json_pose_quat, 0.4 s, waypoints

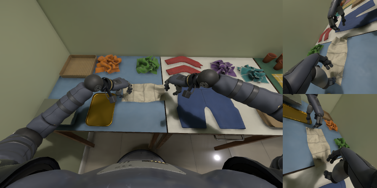R 483 -167 81, 4 4 -100, 71 70 5, 30, tips 15 24 124, 24 69 126, 6 70 125, -10 40 66, -21 39 60. L 479 92 57, 6 -7 -100, -64 76 -9, 30, tips 15 -24 125, 24 -69 125, 6 -69 125, -10 -40 66, -21 -39 59. Base. Head 0 57. Camera 120 0 615, 54 0 -84, 0 -100 0
{"right": {"position": [0.483, -0.167, 0.081], "rotation": [0.010, 0.385, 0.922, 0.023], "gripper": 0.030, "thumb": [0.015, 0.024, 0.124], "index": [0.024, 0.069, 0.126], "middle": [0.006, 0.070, 0.125], "ring": [-0.010, 0.040, 0.066], "little": [-0.021, 0.039, 0.060]}, "left": {"position": [0.479, 0.092, 0.057], "rotation": [0.016, -0.344, 0.938, -0.041], "gripper": 0.030, "thumb": [0.015, -0.024, 0.125], "index": [0.024, -0.069, 0.125], "middle": [0.006, -0.069, 0.125], "ring": [-0.010, -0.040, 0.066], "little": [-0.021, -0.039, 0.059]}, "base": [0.000, 0.000, 0.000], "head": [-0.001, 1.000]}

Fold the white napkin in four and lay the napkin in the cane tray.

{"right": {"position": [0.479, -0.201, 0.113], "rotation": [0.000, 0.386, 0.923, -0.001], "index": [0.023, 0.069, 0.125], "little": [-0.020, 0.039, 0.059]}, "left": {"position": [0.485, 0.088, 0.078], "rotation": [0.009, -0.300, 0.954, -0.024], "gripper": 0.031, "middle": [0.006, -0.070, 0.126]}}
